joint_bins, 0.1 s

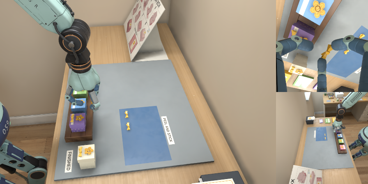R joints 11 17 120 1 36 -7, 399 -80 113, 2 -1 -100, 100 -8 2, 36, tips 0 -25 132, 24 13 132, -22 13 132. Torso joints 291. Base. Camera 442 -677 673, 15 74 -66, 98 -20 1

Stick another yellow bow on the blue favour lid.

121 119 140 127 126 136 61 128 128 128 128 128 128 128 128 128 128 128 128 128
